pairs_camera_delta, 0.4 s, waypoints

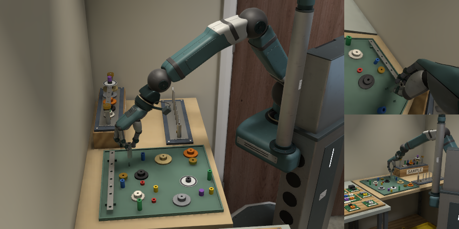R -141 101 1351, 0 87 49, -93 18 -33, 7, tips 15 34 124, 24 55 125, 6 58 125. Base. Camera 1641, 0 -87 -49

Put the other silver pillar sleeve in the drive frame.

position x=+27 y=-60 z=+61 rotation rx=+0.0 ry=+6.0 rz=+3.1 grip=-7 thumb thumb_x=+1 thumb_y=+7 thumb_z=-2 index index_x=-1 index_y=-3 index_z=-1 middle middle_x=+0 middle_y=-3 middle_z=-1
